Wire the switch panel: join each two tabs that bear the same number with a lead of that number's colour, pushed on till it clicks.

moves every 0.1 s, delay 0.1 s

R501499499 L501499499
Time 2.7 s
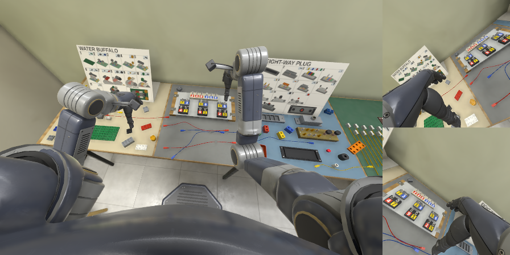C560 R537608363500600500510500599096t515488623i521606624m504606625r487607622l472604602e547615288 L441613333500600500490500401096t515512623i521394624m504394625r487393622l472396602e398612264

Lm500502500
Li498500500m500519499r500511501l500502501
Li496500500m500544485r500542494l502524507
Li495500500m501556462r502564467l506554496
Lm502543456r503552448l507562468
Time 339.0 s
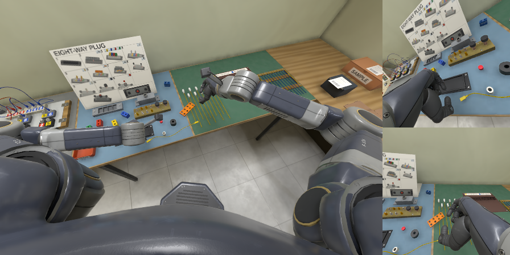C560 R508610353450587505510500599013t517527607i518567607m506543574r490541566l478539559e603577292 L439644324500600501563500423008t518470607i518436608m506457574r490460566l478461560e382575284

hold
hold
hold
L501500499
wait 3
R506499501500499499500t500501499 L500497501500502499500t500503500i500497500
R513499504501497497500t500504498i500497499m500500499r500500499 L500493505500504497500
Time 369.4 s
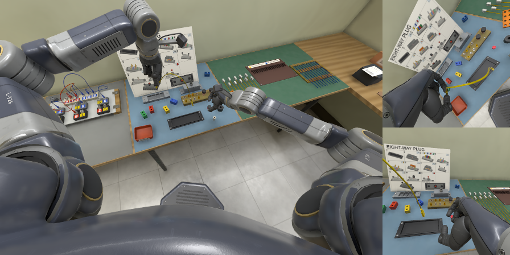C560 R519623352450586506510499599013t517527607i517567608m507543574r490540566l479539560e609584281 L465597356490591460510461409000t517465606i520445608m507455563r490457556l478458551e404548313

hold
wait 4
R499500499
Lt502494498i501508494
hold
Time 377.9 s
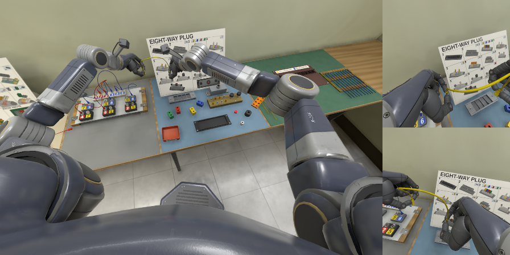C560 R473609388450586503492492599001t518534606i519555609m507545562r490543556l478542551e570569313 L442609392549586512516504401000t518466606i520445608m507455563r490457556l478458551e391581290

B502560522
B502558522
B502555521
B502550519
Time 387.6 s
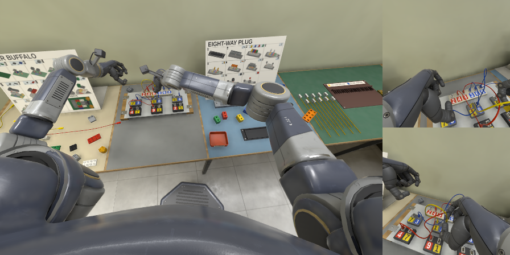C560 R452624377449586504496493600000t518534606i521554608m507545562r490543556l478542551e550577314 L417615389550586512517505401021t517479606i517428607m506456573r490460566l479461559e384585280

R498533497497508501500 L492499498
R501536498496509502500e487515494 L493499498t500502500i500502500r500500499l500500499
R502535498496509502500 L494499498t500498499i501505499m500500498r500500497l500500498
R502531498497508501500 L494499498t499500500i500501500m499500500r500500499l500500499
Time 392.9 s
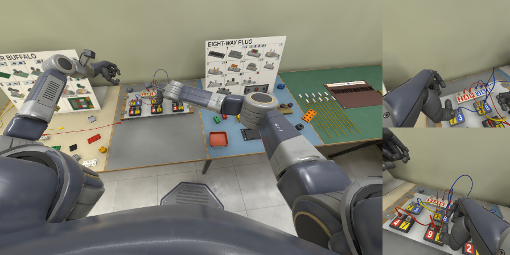C560 R454636375451587499492496600017t517525607i517569608m507543574r490540566l479539559e552580313 L410615388550586512517504401018t517477606i517430607m506456574r490460566l478461560e383584278

R505463497t499494500e510484504
R506463497i500501500e509484504
R505464496e507484504
R505468497t501500500e506485503
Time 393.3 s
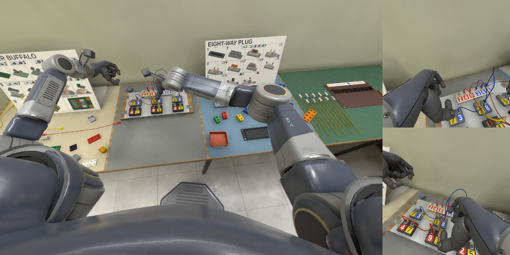C560 R455622374450587499491496600030t515516607i516578608m507543574r490540566l479539559e555575314 L410615388550586512517504401018t517477606i517430607m506456574r490460566l478461560e383584278

R504473497e504488502
R503480498e501490502
R502487498
R501493498
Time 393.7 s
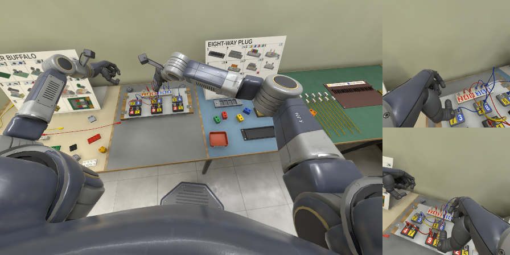C560 R457610374450587499491496600030t516516607i516578608m507543574r490540566l479539559e558568315 L410615388550586512517504401018t517477606i517430607m506456574r490460566l478461560e383584278

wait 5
R501500499
hold
hold
hold
R506499495500501499500t501509499i501492500 L503498497t500499500i500501500
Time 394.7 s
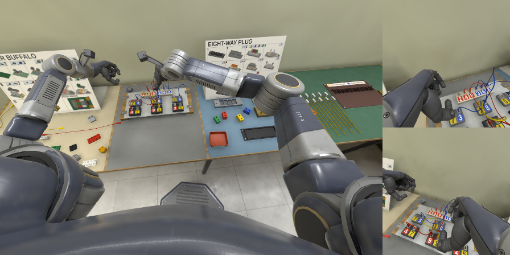C560 R457609373450587499491496600030t516516607i516578608m507543574r490540566l479539559e558568315 L410615388550586512517504401018t517477606i517430607m506456574r490460566l478461560e383584278

R513499491500502498500t501512499i501488500 L505498496500501500500t500497499i500503499m500500499r500500499l501500499
R521499486499504496500t501512500i501488500 L509497494499503500500t500499500i500501500m500500501r500500499l501500500
R529499480499506494500t501507500i501495500e518492499 L512496492499504500500t500497499i500503499m500500499l500500499
R536498475498507492500i501496500 L515495490500504500500t500498501i500502501m500500501r500500501l500500501
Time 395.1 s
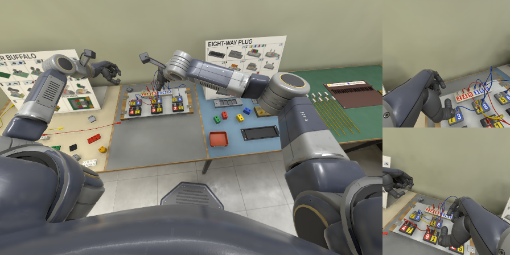C560 R462609370453588500494497600014t517527606i517567608m507543574r490540566l479539559e562568315 L412615387550586511515504401016t517475606i517432607m506456574r490460566l479461559e383584278

R541498472498507491500t500499500i500499500 L516496489500504500500t500499500i500502500m500500499r499500500l500500501
R542499471498508490500t499496499i501494498m500500499r500500499l500501499e522489496 L517496489499505501500t501496499i501504499m500500498r500500498l500500498
R542499471498508490500t500498500i500499500m499500500r499500500l500501500e522488495 L517495489499505501500t501500500i500501500m500500501r500499500l501500500
R542499471497508490500t500503499i500497499r500500499e521488494 L516495489499505500500t500497499i500503499m500500499r500500499l500500499
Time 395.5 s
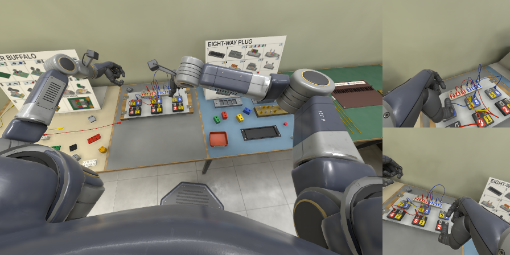C560 R479609359465594503506499600011t517528607i518564608m507543574r490540566l479539559e573563313 L418613383550586507508503400012t517473606i518434607m506456573r490460566l479461559e382584277

R543499471497509489500t501509497i501494497m500500497r500500498l500500498e519489494 L516495489499505500500t500501501i500498501m500500502r500500501l500500501
R543500471498509489500t500501500i499500500m500500501r501500500l501500500e518490494 L517495489499506500500i500498501
R542500471498508490500t500500501i499503501m500500501r500500501e518491493 L517496489499505500500r500500501
R542499471497508490500i499505502e517489493 L517495490500505500500
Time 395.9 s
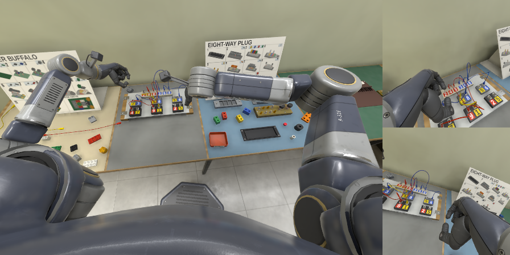C560 R497610347479598503519501598003t518533605i519559606m506543572r490540564l479539558e582560310 L425612378550587501500501400011t517472606i518434607m506457574r490460565l478461559e382584276

R542499471497508490500l500500501e515488492 L516495489500505500500
R538500474497507490500e512491493 L515495490499505500500
R532500478498506492500e509495494 L513495492499504500500
R523500484498505494500e506495496 L509497494
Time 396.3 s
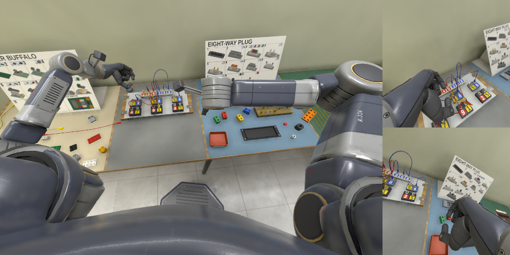C560 R517609334495600501531500595008t517531607i518564608m506543574r490540566l479539559e590555306 L432610374550587496492501400012t518472606i518433608m506457574r490460566l478461559e382583276

R515500490499503496500 L506498496500502500500
R507500495 L503499497
hold
hold
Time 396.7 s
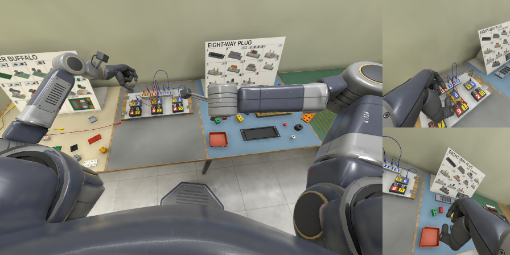C560 R522610330500600500535500594008t517531607i518564608m506543574r490540566l479539560e591555305 L434610372550586495490500401012t518472606i518433608m506457574r490460566l478461559e382584276

hold
R501499498
hold
hold
hold
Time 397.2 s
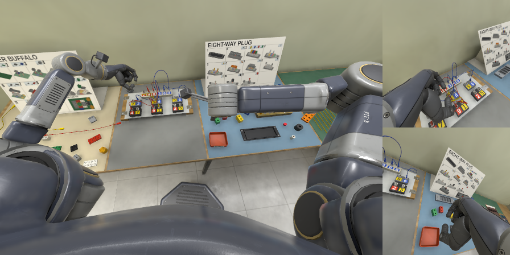C560 R522610330500600500535500594008t517531607i518564608m506543574r490540566l479539560e591555305 L434610372550586495490500401012t518472606i518433608m506457574r490460566l478461559e382584276

B501502503
B506507512
B512515525
B518523538
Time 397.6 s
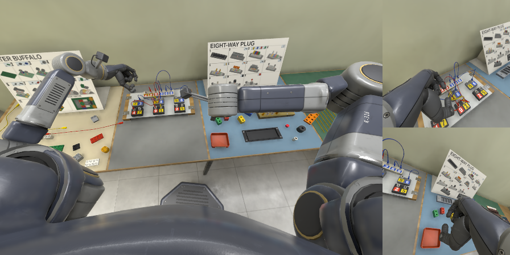C560 R522610331499600501535500594008t517531607i518564608m506543574r490540566l479539560e590555307 L434610373550587495490501401012t518472606i518433608m506457574r490460566l478461559e380584278

R496501502 B523530549
L496502501 B527536559
B530540566
B532544571
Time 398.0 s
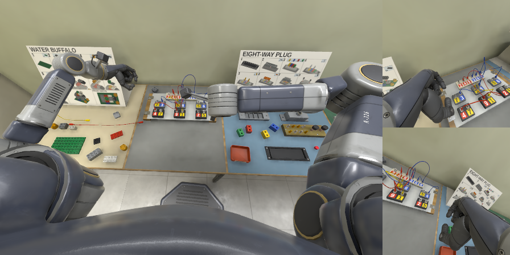C560 R522611330500600500535500594008t517531607i518564608m506543574r490540566l479539560e591555305 L434611373550587495490500401012t518472606i518433608m506457574r490460566l478461559e381584276

B533546574
B532546575
B532544573
B530541568
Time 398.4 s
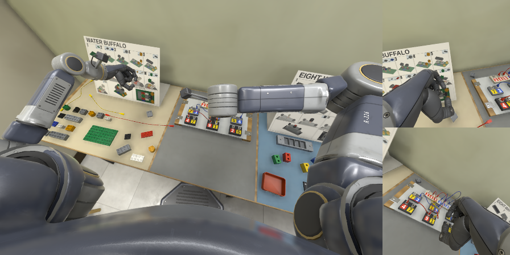C560 R522611330500600500535500594008t517531607i518564608m506543574r490540566l479539560e596555300 L434611372550586495490500401012t518472606i518433608m506457574r490460566l478461559e385584276

B527537561
B524532553
B520525542
L502498498 B514518530
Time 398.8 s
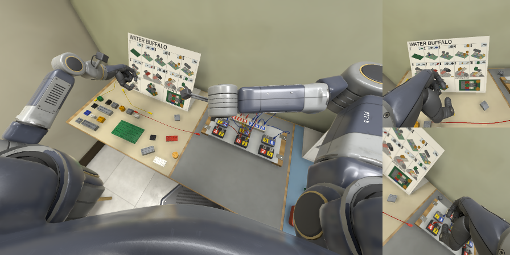C560 R523610330500600500535500594008t517531607i518564608m506543574r490540566l479539560e595555302 L435611372550586495490500401012t518472606i518433608m506457574r490460566l478461559e385584276

B508510517
hold
hold
hold
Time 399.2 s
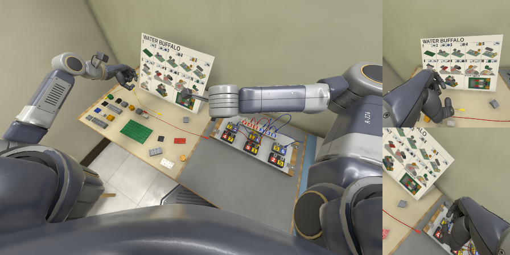C560 R523610330500600500535500594008t517531607i518564608m506543574r490540566l479539560e592555305 L435610372550586495490500401012t518472606i518433608m506457574r490460566l478461559e382584275

hold
hold
hold
hold
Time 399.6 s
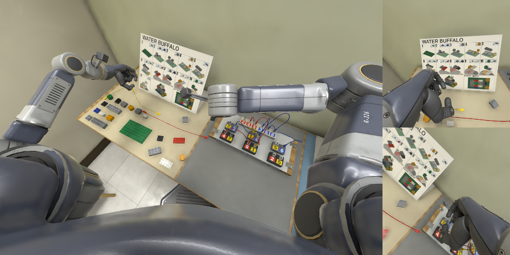C560 R522610330500600500535500594008t517531607i518564608m506543574r490540566l479539560e591555305 L434611373550586495490500401012t518472606i518433608m506457574r490460566l478461559e382584276

hold
R501505498
R501513498
R500523499
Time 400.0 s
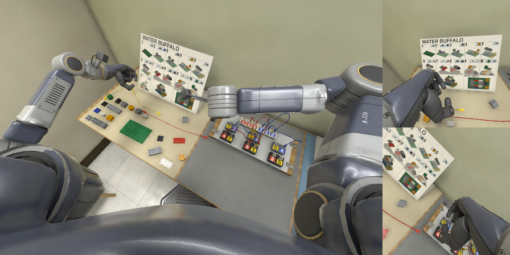C560 R522612330500600500535500594008t517531607i518564608m506543574r490540566l479539560e591555306 L434610373550586495490500401012t518472606i518433608m506457574r490460566l478461559e382584276

R500533498e497515501
R499541497e497520501
R500546498e495525500 L501499499
R500549498e493525500
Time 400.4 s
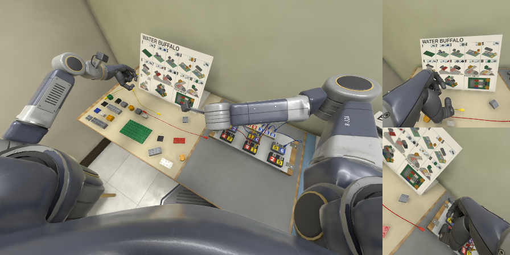C560 R522628330500600500535500594008t517531607i518564608m506543574r490540566l479539560e590562306 L434611373550586495490500401012t518472606i518433608m506457574r490460566l478461559e382584276

R500548498e493525499
R500543498e494523498
R501536498e495518498
R501526499e496512499
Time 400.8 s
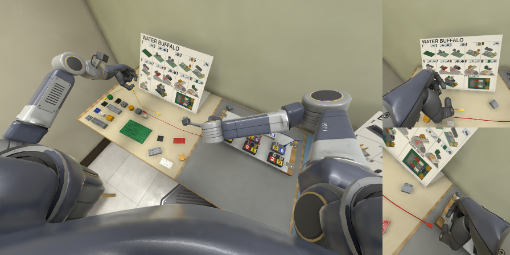C560 R522648329500600500535500594008t517531607i518564608m506543574r490540566l479539560e587573306 L434610373550586495490500401012t518472606i518433608m506457574r490460566l478461559e382584276

R501516499e497508499
R501507499
hold
hold
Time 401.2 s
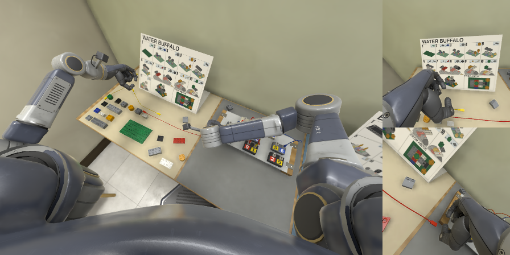C560 R522654329500600500535500594008t517531607i518564608m506543574r490540566l479539560e586577305 L434610373550586495490500401012t518472606i518433608m506457574r490460566l478461559e382584276

hold
R499502500
R496507501500501500500
R493512503
R491516504
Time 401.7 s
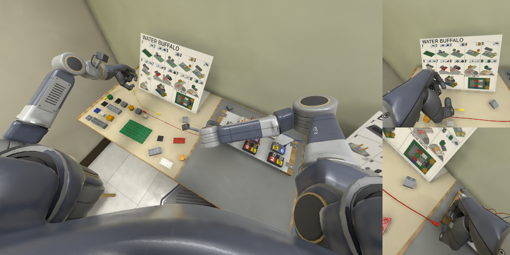C560 R520657330500600500536500593008t517531607i518564608m506543574r490540566l479539560e584579306 L434610373550586495490500401012t518472606i518433608m506457574r490460566l478461559e382584276

R490520504e487511502
R491521503e486510502
R495517502e490508501
R498513500
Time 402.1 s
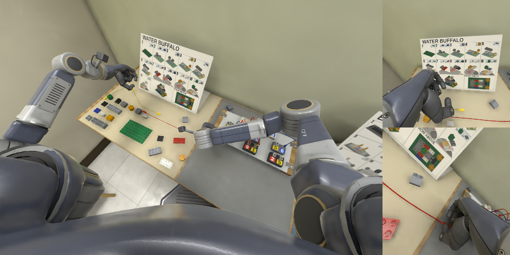C560 R516666332500600500536500593008t517531607i518564608m506543574r490540566l479539560e578584306 L434611373550586495490500401012t518472606i518433608m506457574r490460566l478461559e382584276

R499508499
R500505499
hold
hold
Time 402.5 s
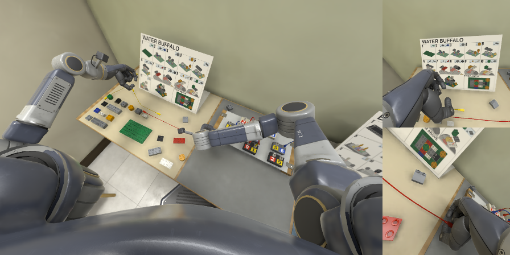C560 R516669332500600500536500593008t517531606i518564607m506543574r490540566l479539560e577585306 L434610373550586495490500401012t518472606i518433608m506457574r490460566l478461559e382584276

Rt500504500i500496501
Rt500505500
Ri500495500
Ri501495500
Ri501495500
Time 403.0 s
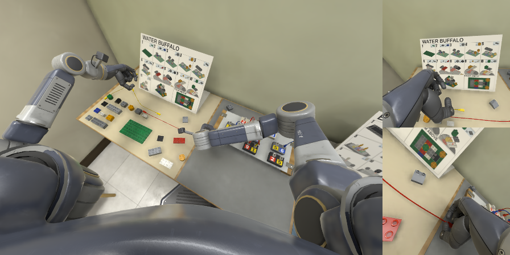C560 R516668332500600501536500593002t517535606i518560608m506543574r490540566l479539560e578585306 L434610373550586495490500401012t518472606i518433608m506457574r490460566l478461559e382584276

Rt500501500i501495500
Rt500502500i500495500
Rt500503500i500496500
Rt500503500i500496500
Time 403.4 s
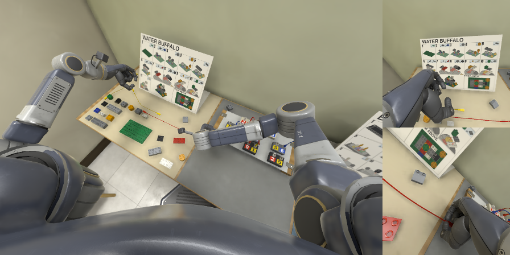C560 R516669332500600500536500593000t517537606i519554608m506543574r490540566l479539560e578585306 L434610373550586495490500401012t518472606i518433608m506457574r490460566l478461559e382584276

Rt500499499i500499499
Rt501501498i501497498m500500498r500500498l500500499
Rt501504497i501495497m500500497r500500497l500500497
Ri501496498m500500497l501500497
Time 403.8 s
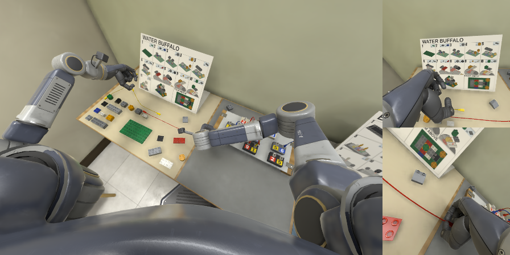C560 R516669332500600500536500593000t518537606i519553607m506543573r490540565l479539559e578585306 L434610373550586495490500401012t518472606i518433608m506457574r490460566l478461559e382584276

Ri500495498m500500497r500500497
Ri501495498m500500497r500500497l501501498
Rm500500497l500500498
Rm500500497r500500497l500500498
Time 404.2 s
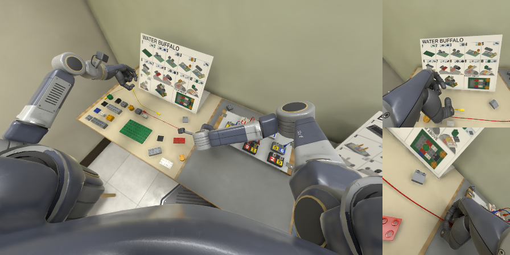C560 R516669332500600500536500593000t518537606i519553607m506543570r490540562l479540556e578585306 L434610373550586495490500401012t518472606i518433608m506457574r490460566l478461559e382584276

Rm500500497r500500497l500500498
R500499499
R500498499m500500497r500501497l500501498
R501496500
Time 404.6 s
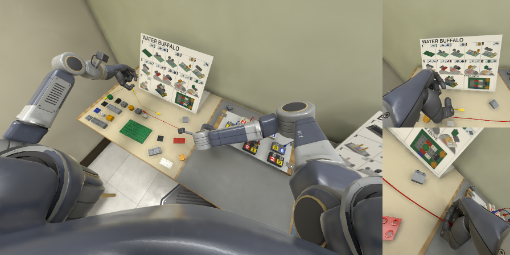C560 R516668332500600500536500593000t518537606i520553608m506543566r490540559l479540554e578585306 L434610373550586495490500401012t518472606i518433608m506457574r490460566l478461559e382584276

R501493500
R499490500m500501499r500501499l500501499
R497487502 L501500499
R494482504500499501500e499490504 L501501499
